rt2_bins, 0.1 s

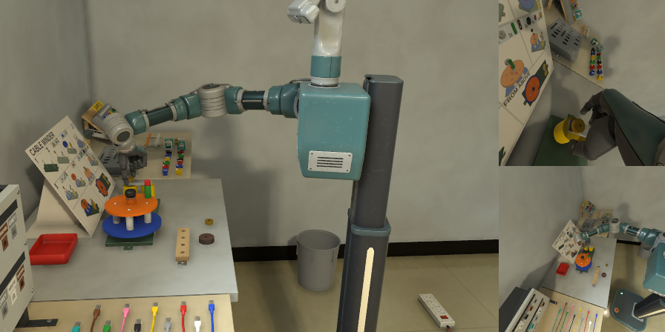R 645 -189 926, 0 -3 -100, -1 -100 3, 32, tips 15 14 124, 15 79 125, 7 44 74, -10 40 64, -22 40 58. Base. Camera 134 1171 1456, 8 -94 -32, -99 -10 3

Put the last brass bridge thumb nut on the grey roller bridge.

0 128 128 130 128 128 128 171 128 128 128 128 128 128 128 128 128 128 128 128 128 128 128 128 128 128
